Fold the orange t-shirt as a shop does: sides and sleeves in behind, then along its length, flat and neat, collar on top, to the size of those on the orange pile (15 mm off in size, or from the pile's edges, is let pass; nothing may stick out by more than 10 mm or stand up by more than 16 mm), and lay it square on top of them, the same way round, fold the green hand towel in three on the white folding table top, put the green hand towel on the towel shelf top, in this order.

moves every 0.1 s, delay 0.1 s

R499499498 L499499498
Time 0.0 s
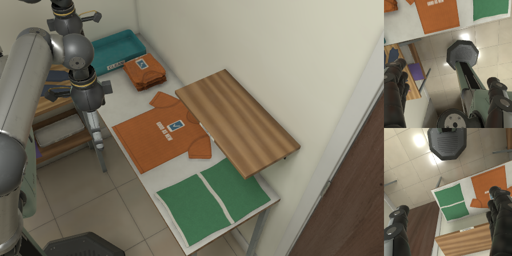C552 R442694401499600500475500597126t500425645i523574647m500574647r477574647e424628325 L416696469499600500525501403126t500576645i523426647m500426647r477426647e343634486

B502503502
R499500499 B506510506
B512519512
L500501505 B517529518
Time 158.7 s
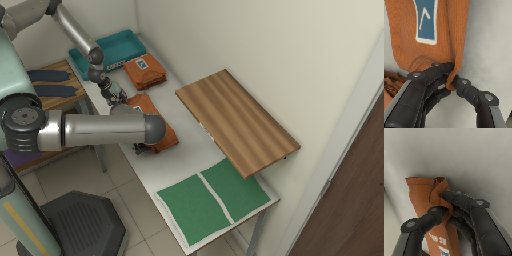C552 R456838487544586527424552461000t500492645i523499645m500511648r477502645e472731424 L421838550529594518417534456002t500512645i523500646m500493648r477500644e360726586

R499499499499500501500
hold
hold
hold
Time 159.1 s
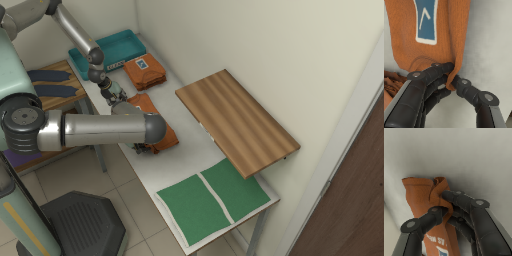C552 R455838487540588524421547460000t500493645i523499645m500511648r477502645e472731424 L421838550529594518417534456002t500512645i523500646m500493648r477500644e360726586

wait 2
R499499499t500507496i500502500m500493497r500501500 Lt500493497i500500499m500506497r500497501
R499499499500500501500t500493499i500514502m500505499r500513502 Lt500504499i500487502m500493499r500485503
R498499499t500478500i500527502m500515499r500524502 Lt500517500i500475501m500479499r500472502
R499498499t500475501i500530501m500516499r500527501 L499499499t500522501i500472501m500482499r500478501
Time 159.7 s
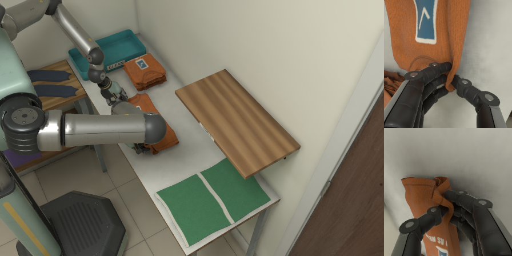C552 R455838487539589524421546460005t500490644i523507646m500513647r477508646e472730424 L421838550529594518417534456006t500514644i523494646m500490647r477492646e360726586

Rt500479501m500518500r500520500 Lm500481500r500482500
R499499499499500500500 L499498499i500487500r500489500
R499499499499500501500r500505500 Lm500493500
L499499499
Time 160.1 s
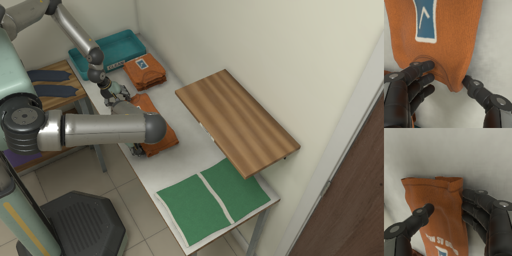C552 R455838487539589523421545459047t500467645i523532646m500532647r477532646e472730424 L421838550529594518417534457046t500533645i523469647m500469647r477469647e360726586

R499498499m500501500 L499499499
hold
R499499499500500501500 L499498499
R499499499
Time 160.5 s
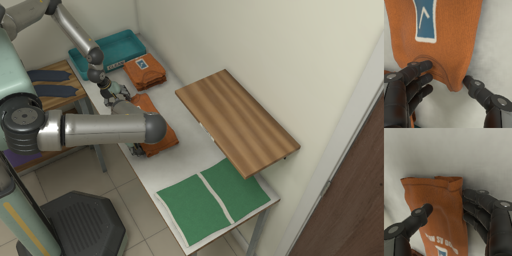C552 R454838487538589523420545459050t500466645i523533646m500533647r477533647e472730424 L421838550529594518417534457049t500534645i523467647m500467647r477468647e360726586

hold
L499499499
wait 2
R500489499498500503500 L500490499499500502500
R500480499496500506500 L500481499498500504500
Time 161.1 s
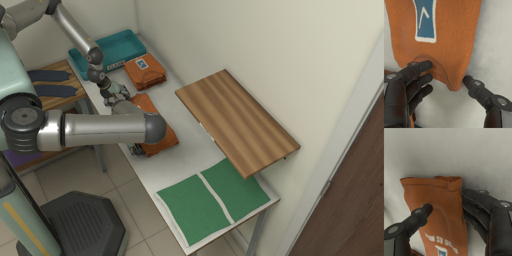C552 R454837486537590523420543459050t500466645i523533646m500533647r477533647e472730424 L420837550529594518416534456050t500534645i523467647m500467647r477467647e360726586

R501476500495500508500 L501476499496499506500
R502476501494499509500 L502476499495499508500
R506474506493498510500 L508475500494498509500
R511477511493498510500 L513477501494498510500
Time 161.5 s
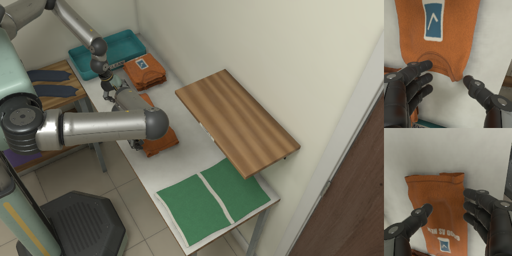C552 R455827487525596516416530455050t500466645i523533646m500533647r477533647e474723422 L421827550519597512414523454050t500534645i523467647m500467647r477467647e361721587

R517479516493498510500 L518479502493497510500e524484491
R519482518493498509500 L521482502493497510500e524488490
R519485519494498508500 L522485502494498508500e523492489
R516490517496498507500 L518489501496499506500
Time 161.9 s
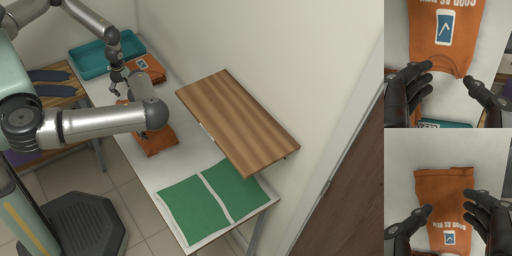C552 R462819494511599506414512450050t500466645i523533646m500533647r477533647e474715425 L430819551504600503414505449050t500534645i523467647m500467647r477467647e369714584

R509495510 L510494500498499504500
R503497503 L503497499
R499499499500500500500
hold
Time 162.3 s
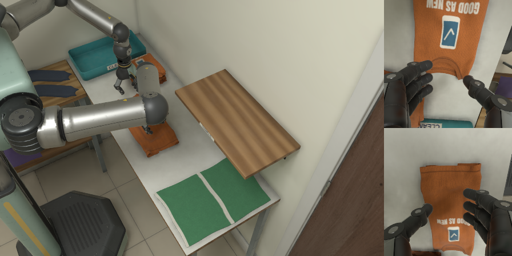C552 R466817498506600504414507449050t500466645i523533646m500533647r477533647e473714429 L433817552499600500415499448050t500534645i523467647m500467647r477467647e374713581

hold
hold
hold
L500500499
hold
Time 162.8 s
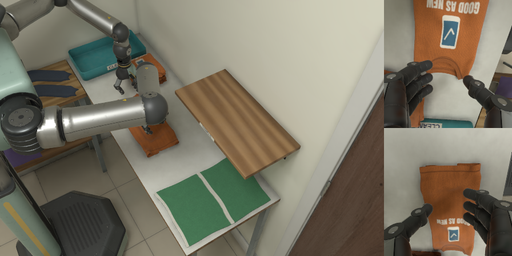C552 R466817498505600504414507449050t500466645i523533646m500533647r477533647e473714429 L433817552499600500415499448050t500534645i523467647m500467647r477467647e374713581

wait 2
R498499502t500497500i500503500m500503500r500504500 Lt500503500i500498500m500497500r500497500
R496500504499500500500t500493500i500507500m500507500r500507500 L500500500t500507500i500494500m500494500r500493500
R495500506t500490500i500510500m500510500r500510500 L500501500t500510500i500491500m500491500r500490500
R495501507499500500500t500488500i500511500m500511500r500511500 L500501500t500511500i500489500m500489500r500489500
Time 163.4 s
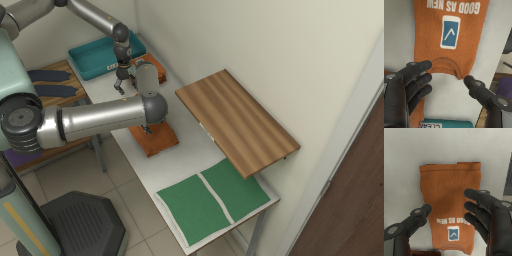C552 R465817499505600503414506449055t500463645i523536646m500536647r477536647e473714431 L434817552499600500415500448054t500536645i523465647m500465647r477465647e375713581

R494501508499500501500t500488500i500512500m500511500r500511500 L500501500t500512500i500489500m500488500r500489500
R494502508t500488500i500512500m500511500r500511500 L500502500t500512500i500488500m500488500r500489500
R494503509499500500500t500488500i500512500m500512500r500512500 L500503500t500513500i500488500m500489500r500488500
R494503509499500500500t500487500i500511500m500512500r500512500 L500503500t500513500i500488500m500489500r500488500
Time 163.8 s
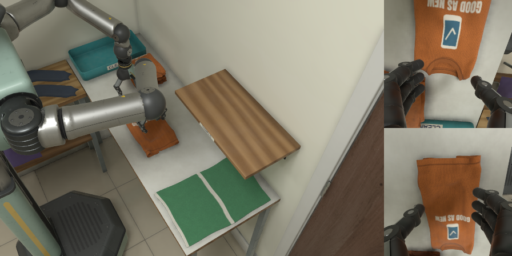C552 R463818503504600502414505449081t500450645i523550647m500549647r477549647e471715436 L434819552499600500415499448081t500549646i523451647m500451647r477451647e375714581

R493504509499500501500t500487500i500511500m500512500r500512500 L500503500t500513499i500489499m500489499r500489499
R494504509499500501500t500489500i500511500m500511500r500511500 L499504500500501499500t500512499i500489499m500489499r500489499
R494505508499500501500t500489499i500509500m500511499r500510499 L500505500t500513499i500489499m500489499r500490500
R494505507498500500500t500491500i500508500r500508500 L499505501t500508501i500492501m500492501r500493501
